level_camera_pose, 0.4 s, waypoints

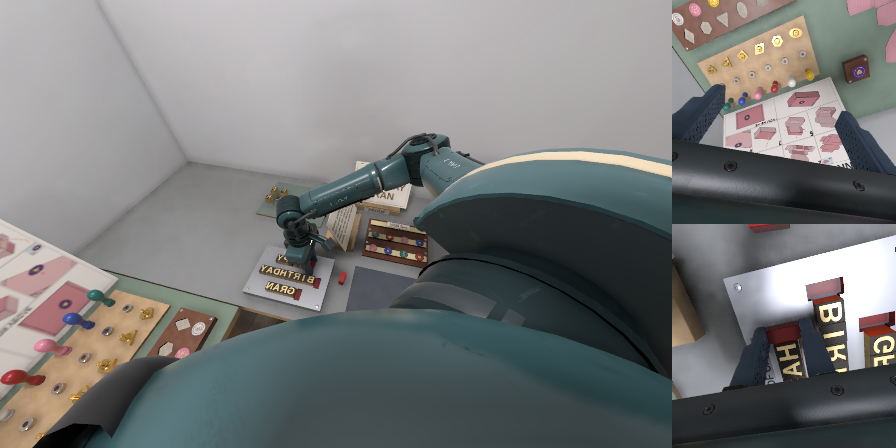R -72 561 336, 13 99 -3, -24 0 -97, 31. L -561 194 -30, 0 100 0, -75 0 -66, 110. Base. Head -41 49. Camera 595, 0 75 66, 100 0 0
R482640334513599497476500403031 L360548242500600500425500434110 B500500500 E500500

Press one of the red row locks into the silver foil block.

R482641334513599496476500403001 L359549243500600500425500434110
